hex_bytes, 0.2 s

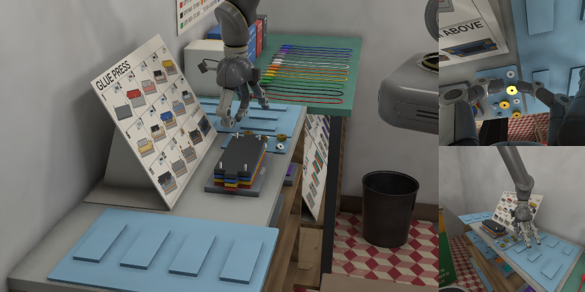R 37 573 1495, 0 100 0, 47 0 89, 18, tips 0 -25 157, 30 122 159, 0 17 158, -30 122 159. Base. Camera 616, 0 39 92, 100 1 0

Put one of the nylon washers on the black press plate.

7FF7FC82F800800800DDC8007FA80C8008157E880082C81680080E7F5800800800
